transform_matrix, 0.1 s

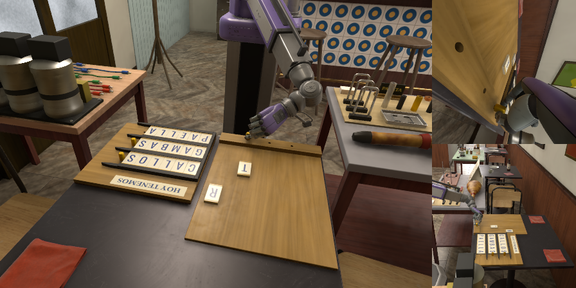R 581 123 45, -16 -76 -63, 98 -20 0, 0, tips 16 37 122, 15 65 122, 6 34 78, -8 30 70, -17 31 63. Base. Camera 1374 218 545, -80 -21 -57, -28 96 3
matrix: 0.126 0.979 -0.159 0.581 0.616 -0.203 -0.761 0.123 -0.777 -0.002 -0.629 0.045; gripper: 0.000; thumb: 0.016 0.037 0.122; index: 0.015 0.065 0.122; middle: 0.006 0.034 0.078; ring: -0.008 0.030 0.070; little: -0.017 0.031 0.063
base: 0.000 0.000 0.000

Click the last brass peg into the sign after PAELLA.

matrix: 0.126 0.979 -0.159 0.582 0.616 -0.203 -0.761 0.123 -0.777 -0.002 -0.629 0.042; thumb: 0.016 0.041 0.121; index: 0.015 0.062 0.122; ring: -0.008 0.030 0.069; little: -0.016 0.031 0.063
